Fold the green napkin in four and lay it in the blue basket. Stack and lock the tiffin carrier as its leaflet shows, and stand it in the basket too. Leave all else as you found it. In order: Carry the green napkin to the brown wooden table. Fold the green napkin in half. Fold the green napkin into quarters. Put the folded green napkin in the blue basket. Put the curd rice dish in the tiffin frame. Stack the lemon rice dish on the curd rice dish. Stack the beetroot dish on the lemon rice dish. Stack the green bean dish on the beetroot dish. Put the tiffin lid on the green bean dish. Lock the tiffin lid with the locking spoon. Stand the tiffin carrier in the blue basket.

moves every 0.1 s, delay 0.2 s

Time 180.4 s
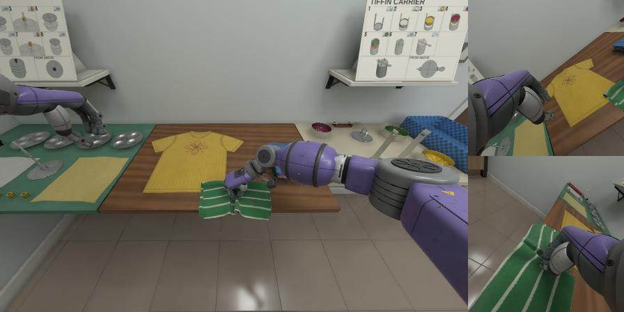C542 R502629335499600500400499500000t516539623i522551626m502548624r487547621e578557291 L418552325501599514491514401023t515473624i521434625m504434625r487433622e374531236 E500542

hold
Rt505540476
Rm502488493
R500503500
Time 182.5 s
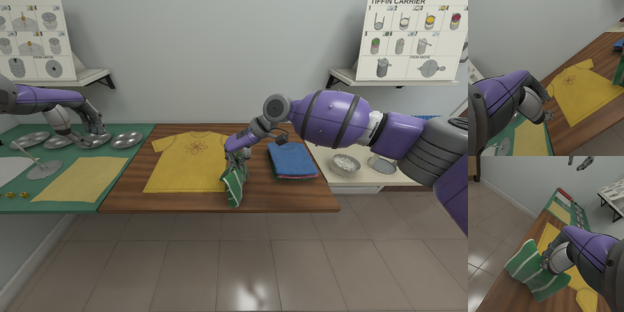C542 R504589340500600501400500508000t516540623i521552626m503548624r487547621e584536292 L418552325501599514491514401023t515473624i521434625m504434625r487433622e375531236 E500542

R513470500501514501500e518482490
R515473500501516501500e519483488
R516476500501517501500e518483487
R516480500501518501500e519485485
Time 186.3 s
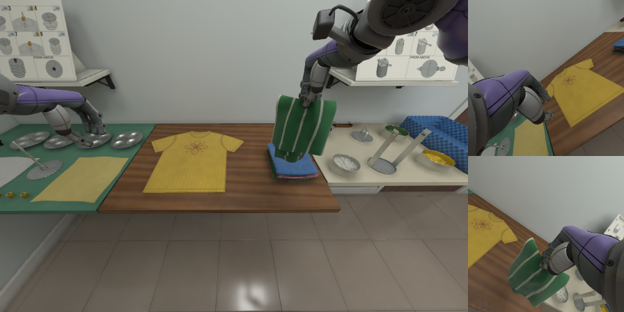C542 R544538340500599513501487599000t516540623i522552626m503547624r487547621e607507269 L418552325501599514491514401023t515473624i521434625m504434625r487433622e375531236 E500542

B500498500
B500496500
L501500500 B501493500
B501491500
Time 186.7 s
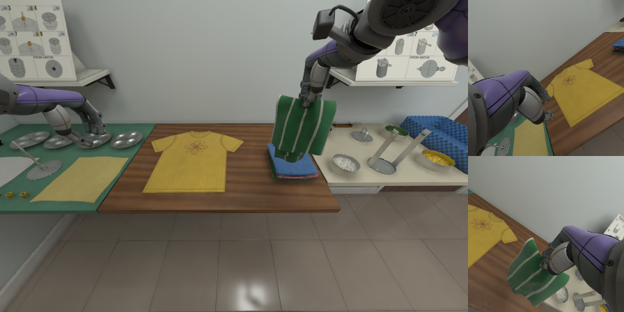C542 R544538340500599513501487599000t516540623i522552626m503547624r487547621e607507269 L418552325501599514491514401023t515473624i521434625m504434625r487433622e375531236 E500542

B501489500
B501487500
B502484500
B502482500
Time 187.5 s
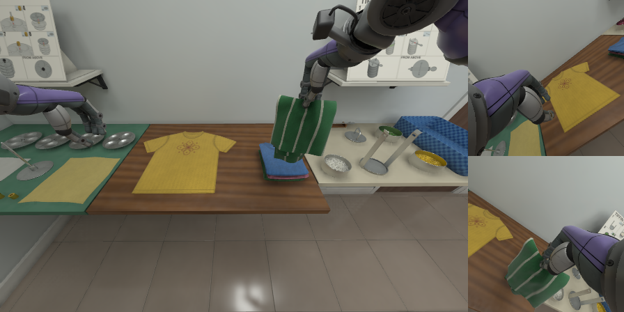C542 R544538340500599513501487599000t516540623i522552626m503547624r487547621e608507269 L419552325501599514491514401023t515473624i521434625m504434625r487433622e376531236 E500542

B503474500
B503472500
B503470500
B503469500
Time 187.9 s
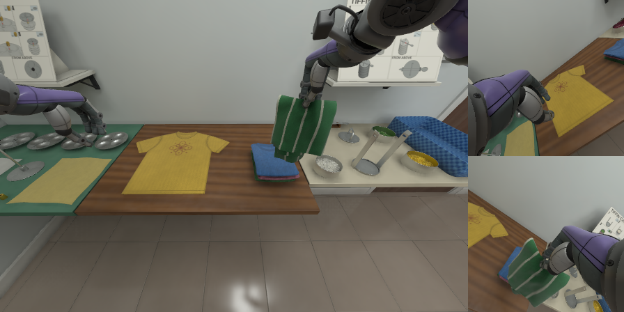C542 R544538340500599514501486599000t516540623i522552626m503547624r487547621e608507269 L419552325501599514491514401023t515473624i521434625m504434625r487433622e376531236 E500542

B503468500
B504466500
B504465500
B504464500
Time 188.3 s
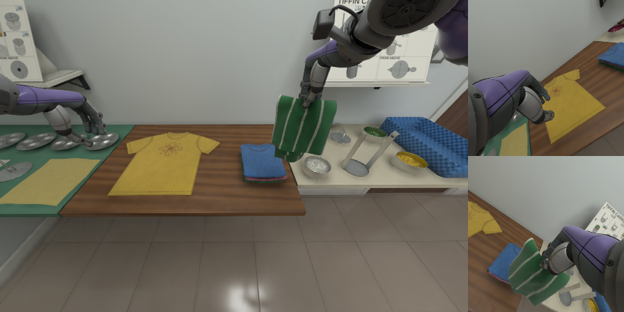C542 R544538340500599513501486599000t516540623i522552626m503547624r487547621e608507269 L419552325501599514491514401023t515473624i521434625m504434625r487433622e376531236 E500542

B503463500
B503462500
B504461500
B504461500
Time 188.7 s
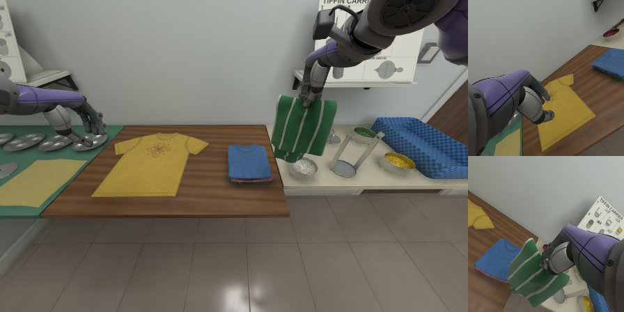C542 R544538340500599513501487599000t516540623i522552626m503547624r487547621e609507269 L419552325501599514491514401023t515473624i521434625m504434625r487433622e377531236 E500542

B504461500
B504459500
B504459500
B504459500
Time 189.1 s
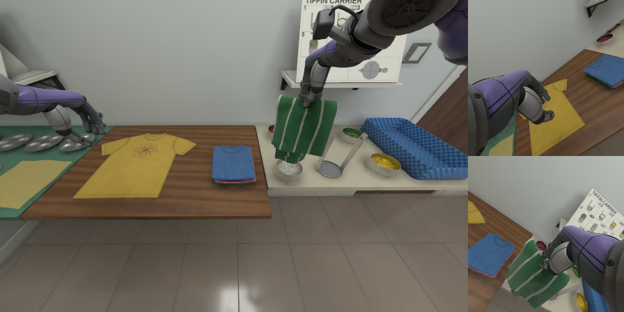C542 R544538340500599513501487599000t516540623i522552626m503547624r487547621e609507269 L419552325501599514491514401023t515473624i521434625m504434625r487433622e377531236 E500542

B504460500
B504459500
B504459500
B505459500
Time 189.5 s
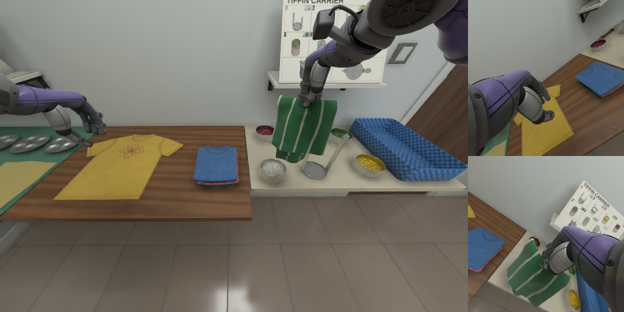C542 R544538340500599513501487599000t516540623i522552626m503547624r487547621e609507269 L419552325501599514491514401023t515473624i521434625m504434625r487433622e377531236 E500542

B504460500
B504460501
B504460501
B504461500
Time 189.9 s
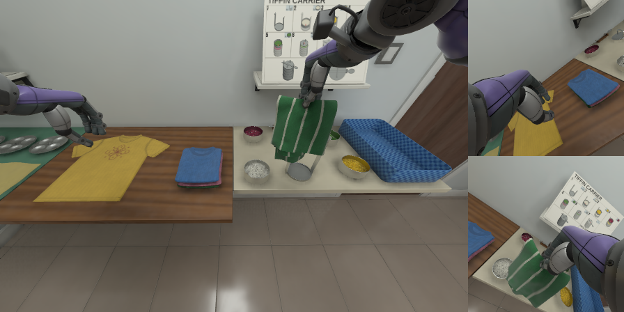C542 R544538340500599513501487599000t516540623i522552626m503547624r487547621e609507269 L419552325501599514491514401023t515473624i521434625m504434625r487433622e377531236 E500542

B504462499
B504463500
B503465500
B503466500
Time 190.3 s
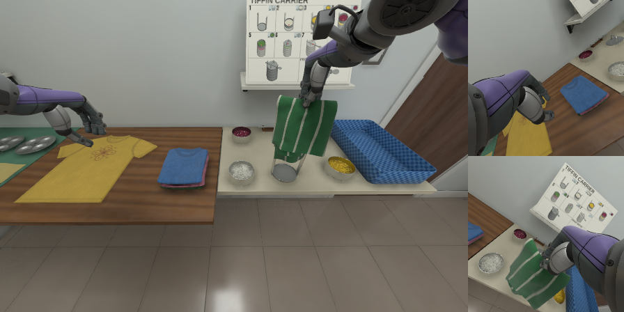C542 R543538340500599513501487599000t516540623i522552626m503547624r487547621e608507269 L418552325501599514491514401023t515473624i521434625m504434625r487433622e376531236 E500542

B503466500
B504467500
B503468500
B503471500
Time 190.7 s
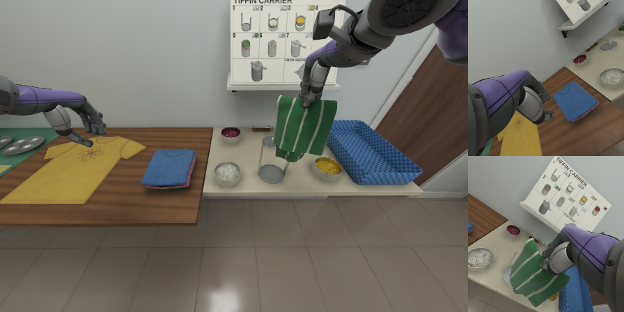C542 R544538340500599514501486599000t516540623i522552626m503547624r487547621e609507269 L419552325501599514491514401023t515473624i521434625m504434625r487433622e377531236 E500542

B503472500
B503474500
B502476500
B502478500
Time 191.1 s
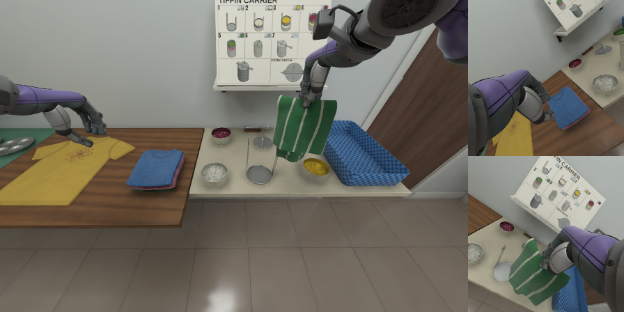C542 R544538340500599514501486599000t516540623i522552626m503547624r487547621e608507269 L419552325501599514491514401023t515473624i521434625m504434625r487433622e376531236 E500542

B502479500
B502481500
B502483500
B502485500
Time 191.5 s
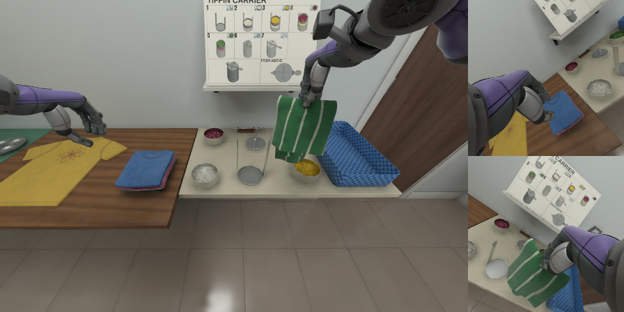C542 R544538340500599514501486599000t516540623i522552626m503547624r487547621e608507269 L419552325501599514491514401023t515473624i521434625m504434625r487433622e375531236 E500542

B501487500
B501489500
B501491500
B501494500
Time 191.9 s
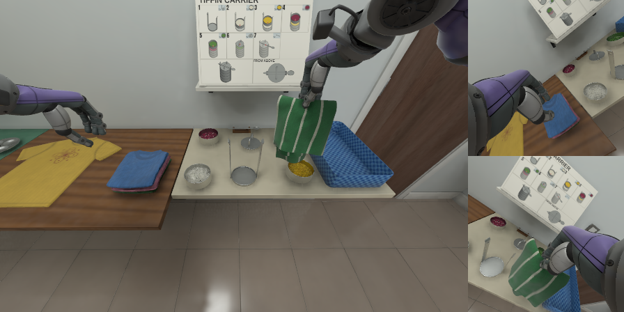C542 R544538340500599513501487599000t516540623i522552626m503547624r487547621e607507269 L419552325501599514491514401023t515473624i521434625m504434625r487433622e375531236 E500542

B500496500
hold
B501498500
B505494500
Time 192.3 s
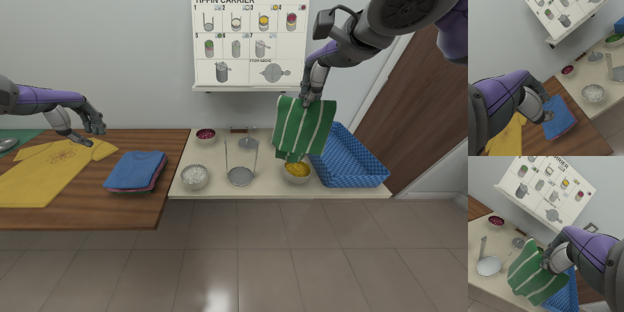C542 R544538340500599513501487599000t516540623i522552626m503547624r487547621e607507269 L419552325501599514491514401023t515473624i521434625m504434625r487433622e375531236 E500542

B511487500
B516481500
B520475500
B523471500
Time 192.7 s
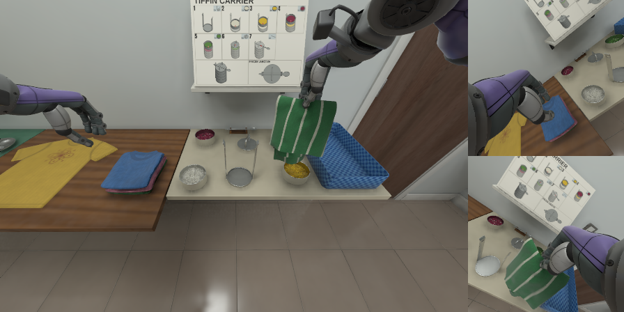C542 R544538340501599514501486599000t516540623i522552626m503547624r487547621e608507270 L419552325501599514491514401023t515473624i521434625m504434625r487433622e376531237 E500542

B526467500
B528466500
B529465500
B528465500
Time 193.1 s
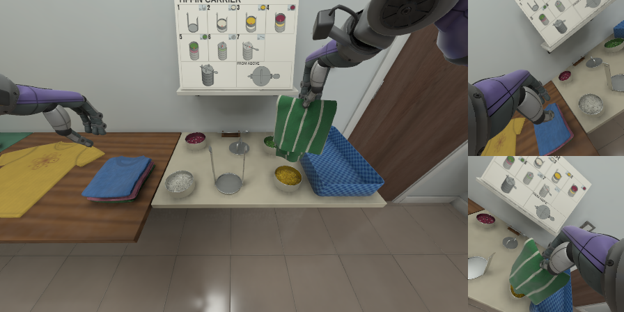C542 R544538340500599514501486599000t516540623i522552626m503547624r487547621e609507271 L419552325501599514491514401023t515473624i521434625m504434625r487433622e377531238 E500542

B527466500
B525469500
B522474500
B518478500
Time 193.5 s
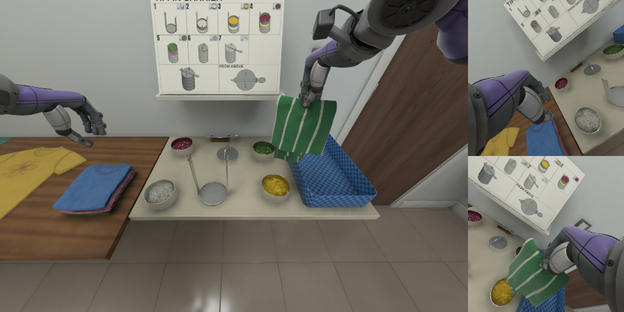C542 R543538340500599513501487599000t516540623i522552626m503547624r487547621e608507270 L418552325501599514491514401023t515473624i521434625m504434625r487433622e376531237 E500542

B512484500
B507490500
hold
hold
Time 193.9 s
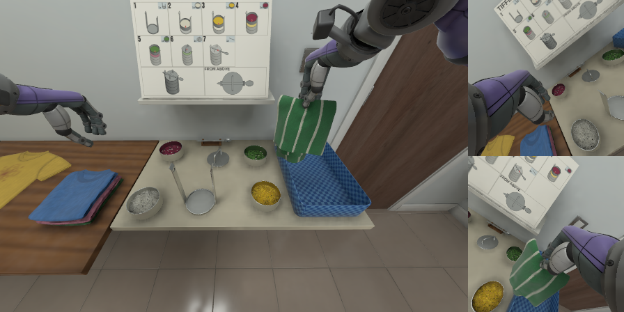C542 R543538340500599513501487599000t516540623i522552626m503547624r487547621e607507269 L418552325501599514491514401023t515473624i521434625m504434625r487433622e374531236 E500542

B500500500
hold
hold
hold
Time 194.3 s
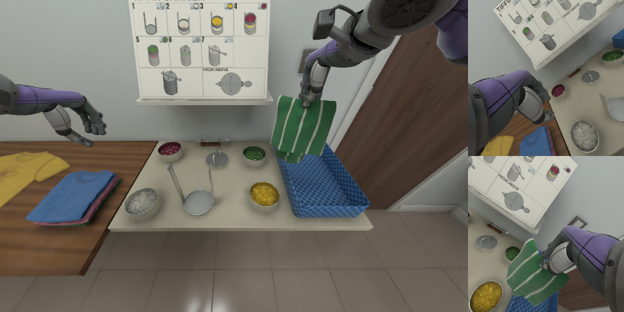C542 R544538340500599514501486599000t516540623i522552626m503547624r487547621e607507269 L419552325501599514491514401023t515473624i521434625m504434625r487433622e375531236 E500542

hold
hold
hold
hold
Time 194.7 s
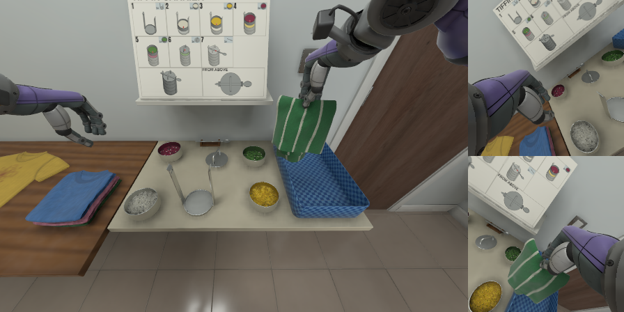C542 R544538340500599514501486599000t516540623i522552626m503547624r487547621e607507269 L419552325501599514491514401023t515473624i521434625m504434625r487433622e375531236 E500542

hold
hold
hold
hold
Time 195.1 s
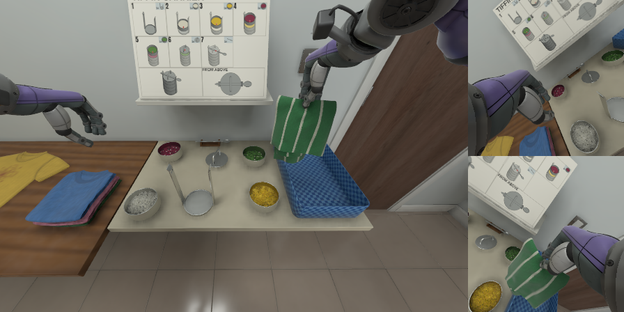C542 R544538340500599513501487599000t516540623i522552626m503547624r487547621e607507269 L419552325501599514491514401023t515473624i521434625m504434625r487433622e375531236 E500542

hold
hold
hold
hold
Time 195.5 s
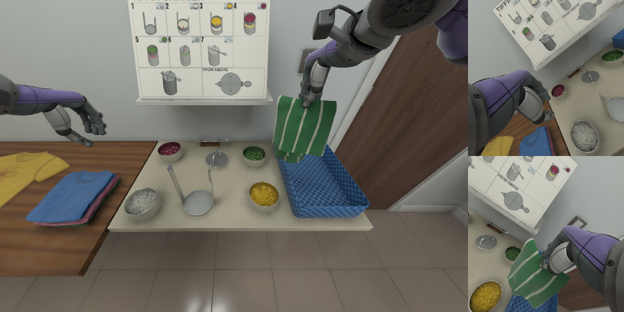C542 R544538340500599513501487599000t516540623i522552626m503547624r487547621e607507269 L419552325501599514491514401023t515473624i521434625m504434625r487433622e375531236 E500542

hold
hold
hold
hold
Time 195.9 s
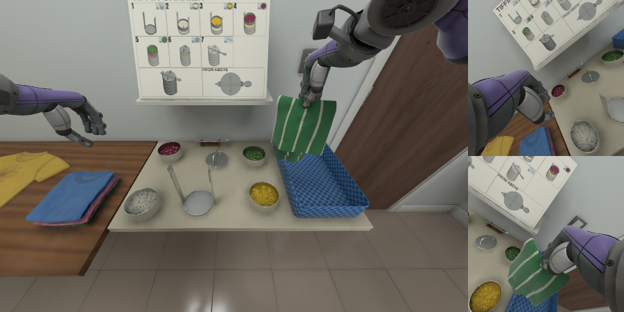C542 R544538340500599513501487599000t516540623i522552626m503547624r487547621e607507269 L419552325501599514491514401023t515473624i521434625m504434625r487433622e375531236 E500542

hold
hold
hold
hold
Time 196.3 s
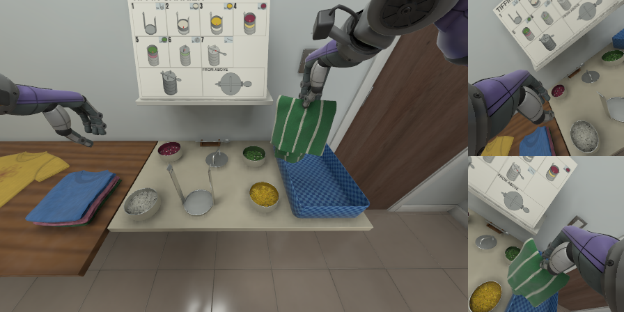C542 R544538340500599513501487599000t516540623i522552626m503547624r487547621e607507269 L419552325501599514491514401023t515473624i521434625m504434625r487433622e375531236 E500542

hold
hold
R501500502
R503501505
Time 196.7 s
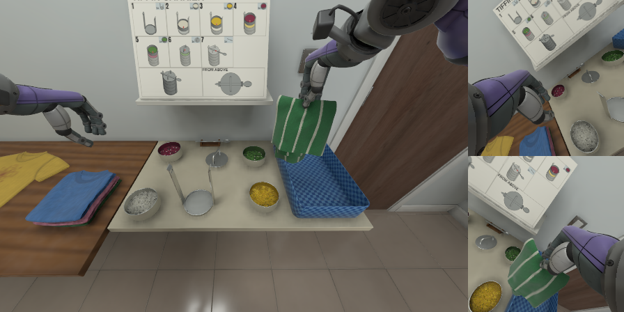C542 R544538340500599513501487599000t516540623i522552626m503547624r487547621e607507269 L419552325501599514491514401023t515473624i521434625m504434625r487433622e375531236 E500542

R506503510
R509504515
R512505520
R515506526
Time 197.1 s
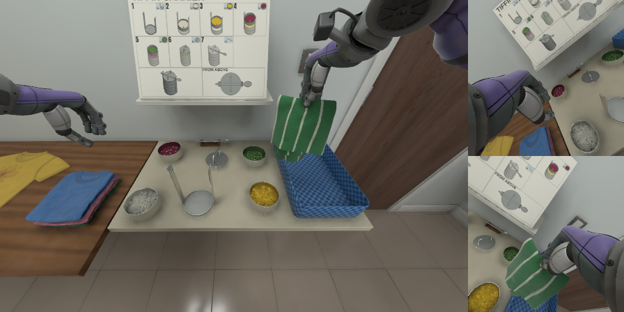C542 R546539344500599513501487599000t516540623i522552626m503547624r487547621e607508269 L419552325501599514491514401023t515473624i521434625m504434625r487433622e375531236 E500542

R518508531
R521510537
R523510540e493505510
R525510543e490504512
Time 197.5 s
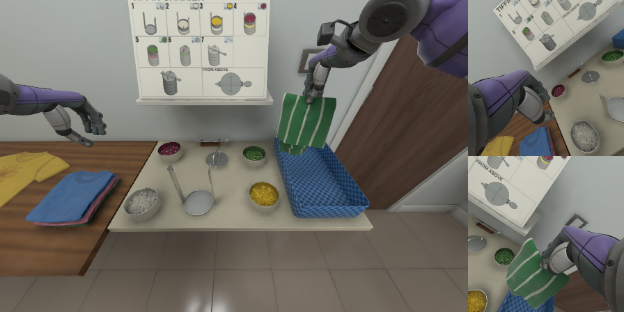C542 R554542357500599513501487599000t516540623i522552626m503547624r487547621e605511273 L419552325501599514491514401023t515473624i521434625m504434625r487433622e375531236 E500542

R525511544e487505515
R525512544501500500500
R525512544
R525517542
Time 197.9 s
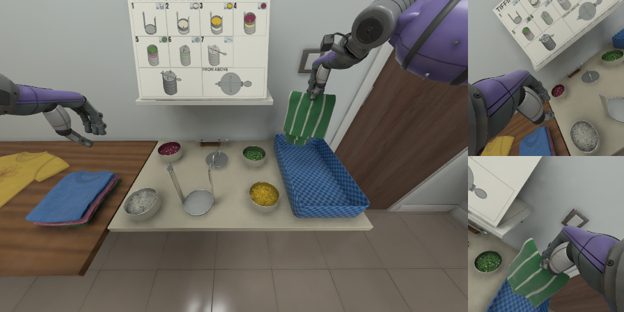C542 R564547376500599513500487599000t516540623i521552626m503547624r487547621e600514279 L419552325501599514491514401023t515473624i521434625m504434625r487433622e375531236 E500542

R522519538
R518523534
R514527527
R512530522
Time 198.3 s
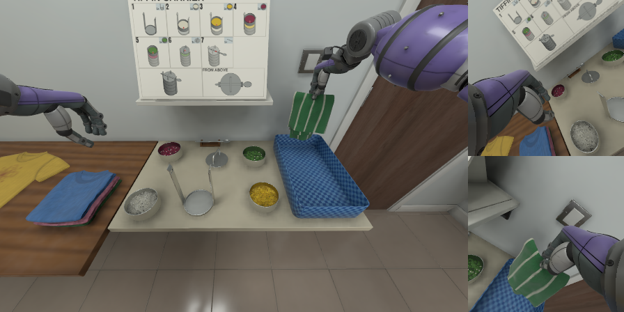C542 R574555392500599513500487599000t516540623i521552626m503547624r487547621e589520289 L419552325501599514491514401023t515473624i521434625m504434625r487433622e375531236 E500542

R509532516
R506533510502500499500
R503531505
R502527502501500500500
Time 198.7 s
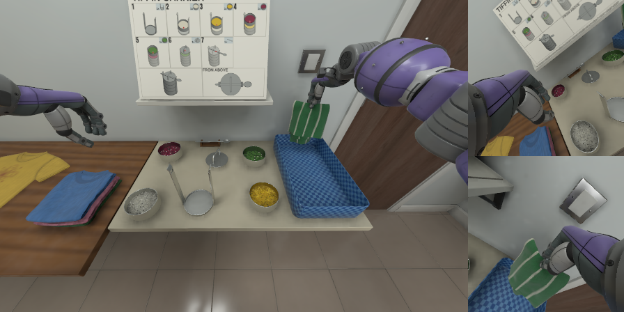C542 R578569399500599514500486599000t516540623i521552626m503547624r487547621e581528294 L419552325501599514491514401023t515473624i521434625m504434625r487433622e375531236 E500542

R500523500
R500518500501500500500
R500517499
R500519498501500500500e506505496
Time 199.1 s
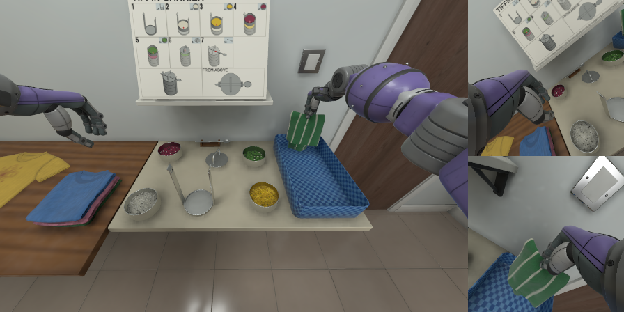C542 R579579399500599515500485599000t516540623i521552626m503547624r487547621e582533294 L419552325501599514491514401023t515473624i521434625m504434625r487433622e375531236 E500542

R501521493503500500500
R502523488504500500500
R502525483505500500500
R502525482505500501500
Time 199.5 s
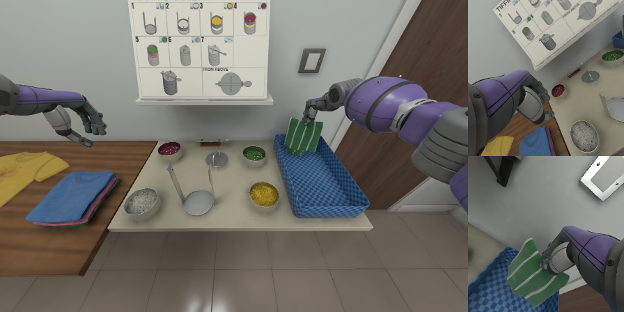C542 R579588397501598519500481598000t516540623i521552626m503547624r487547621e588536290 L419552325501599514491514401023t515473624i521434625m504434625r487433622e375531236 E500542

R502524481505500501500
R501524480506500500500
R501523479506500500500
R502521479505500501500
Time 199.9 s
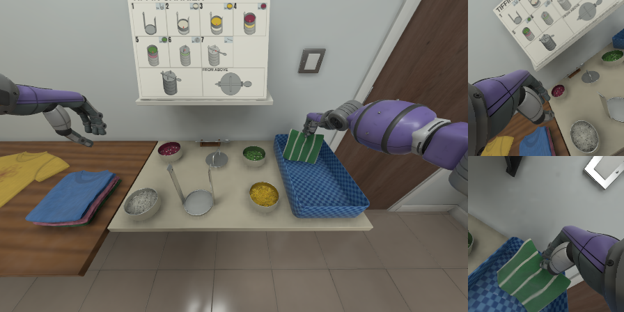C542 R580598389501596527500473596000t516540623i521552626m503547624r487547621e599540282 L419552325501599514491514401023t515473624i521434625m504434625r487433622e375531236 E500542

R502521478505500501500
R502520478505500500500
R502519477505500500500
R502519476505500500500
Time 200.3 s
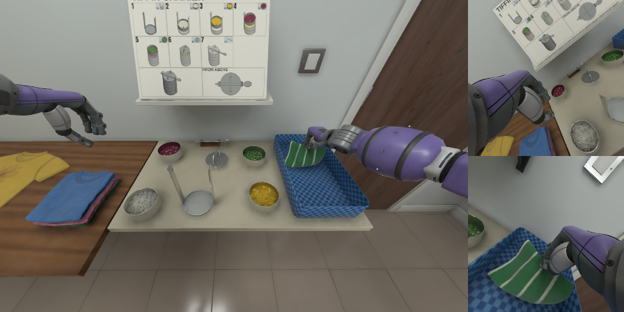C542 R580607380500594534500466594000t516540623i521552626m503547624r487547621e606547274 L419552325501599514491514401023t515473624i521434625m504434625r487433622e375531236 E500542

R501519476504500500500
R501519476504500500500
R501518476504500500500
R502518476503500500500
